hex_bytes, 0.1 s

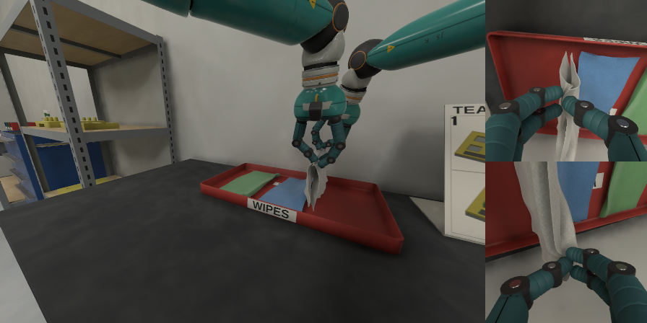R 256 82 509, -6 87 50, -80 -34 49, 0, tips 0 -1 143, 12 8 146, -12 11 145. L 163 86 346, 16 97 17, -86 5 50, 0, tips 0 4 142, 12 -12 146, -12 -12 146. Base. Head 5 15. Camera 234, 0 26 97, 100 0 0

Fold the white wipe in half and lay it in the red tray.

7F18437ED7EB7E17F7FFF80080080080080080080080080080283B7DB800800800FFF800800800800800800800800800800800800800800
